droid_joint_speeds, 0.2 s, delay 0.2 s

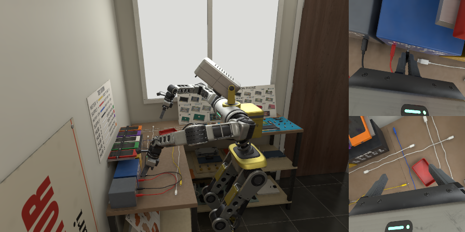R joints 125 79 -111 116 -96 81 -135, 442 -370 207, 43 -6 -90, -15 -99 0, 110. L joints 103 30 -122 91 72 -51 72, 573 148 50, 47 0 -88, -1 -100 0, 9. Torso joints 373. Base. Camera 448 1152 740, -6 -94 -34, -99 8 -6

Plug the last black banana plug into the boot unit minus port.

[0.00, -0.01, 0.00, -0.01, 0.00, 0.00, 0.00, 0.00, -0.04, -0.03, 0.02, -0.10, 0.04, 0.02, -0.07, 1.00, 0.000, 0.000, 0.000, 0.00]
